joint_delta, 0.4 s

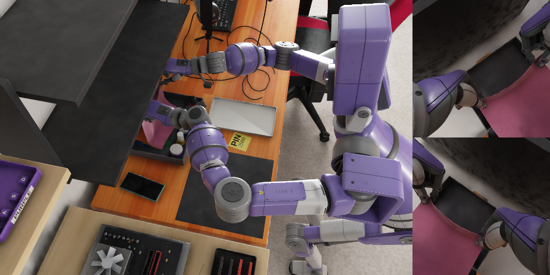R joints 98 43 -54 93 -157 44 -134, 745 -178 162, 59 10 -80, 79 12 60, 0, tips 16 43 124, 16 58 125, 6 45 63, -10 43 55. L joints 123 21 -92 85 14 -58 83, 745 -8 164, 60 -7 -80, -79 10 -60, 0, tips 15 -44 126, 16 -58 126, 6 -45 63, -10 -43 55. Torso joints 259. Base. Camera 363 683 1128, 14 -56 -82, -97 -23 -1

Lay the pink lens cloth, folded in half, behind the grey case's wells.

R525465477415542476460500t501509497i501491497m500500500r500499501 L493469501411546552461500t501486496i502513496m500500500r500501501 B500500500
